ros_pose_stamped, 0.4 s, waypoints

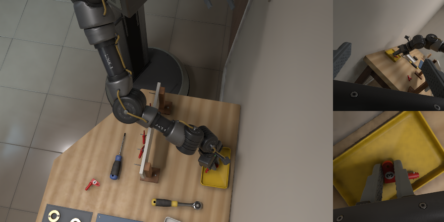R 665 -325 28, 41 -4 -91, 12 -99 10, 18. L 302 189 225, 83 -56 1, -52 -75 40, 110. Camera 651 -637 1325, -21 27 -94, 79 62 0
right_pose: {position: {x: 0.6653, y: -0.3254, z: 0.0282}, orientation: {x: 0.975, y: 0.070, z: 0.207, w: 0.035}}
right_gripper: {position: 0.0183}
left_pose: {position: {x: 0.3021, y: 0.1887, z: 0.2253}, orientation: {x: 0.699, y: -0.065, z: 0.623, w: 0.345}}
left_gripper: {position: 0.1100}

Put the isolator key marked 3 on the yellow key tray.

right_pose: {position: {x: 0.6654, y: -0.3254, z: 0.0251}, orientation: {x: 0.974, y: 0.072, z: 0.211, w: 0.032}}
right_gripper: {position: 0.0330}
left_pose: {position: {x: 0.3022, y: 0.1882, z: 0.2253}, orientation: {x: 0.699, y: -0.065, z: 0.623, w: 0.344}}
